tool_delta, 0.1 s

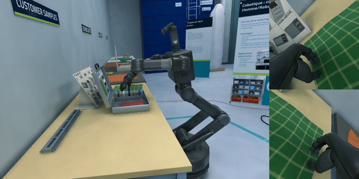R -104 429 1811, -2 100 0, -100 -2 5, 28, tips 15 23 124, 24 65 125, 6 66 125, -10 40 67, -21 39 60. L -116 429 1543, -2 100 0, 100 2 -4, 27, tips 14 -24 125, 23 -66 125, 7 -66 125, -10 -40 66, -22 -39 60. Base. Camera 1245, -2 26 96, 100 7 0

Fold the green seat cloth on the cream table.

R499500504500500500491t500504500i500495500m500495500r500500500l500500500 L499499504500500500490t501495500i500505500m500505500r500500501l500500500 B500500500
